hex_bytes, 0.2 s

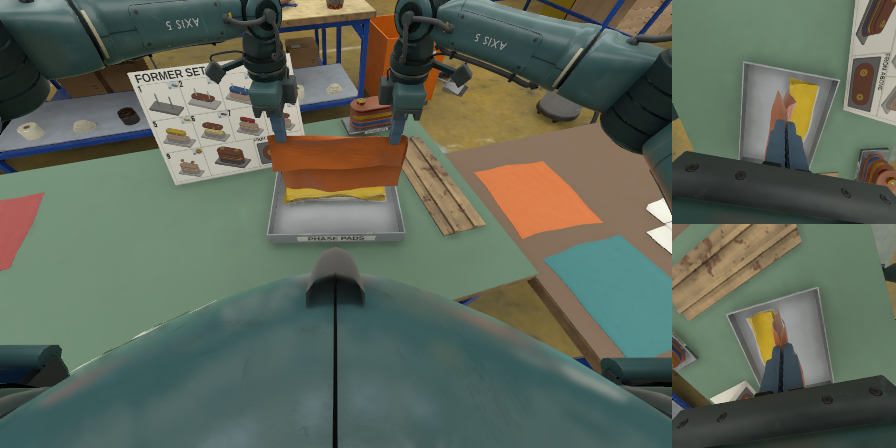R 122 331 452, 0 100 1, -3 1 -100, 2. L -116 331 459, 0 100 0, 3 0 100, 2. Base. Head 0 55. Camera 1419, 0 82 57, 100 0 0

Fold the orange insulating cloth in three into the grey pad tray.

800800800800800800F8A800800800800800800F8F80F7BF7FA800800
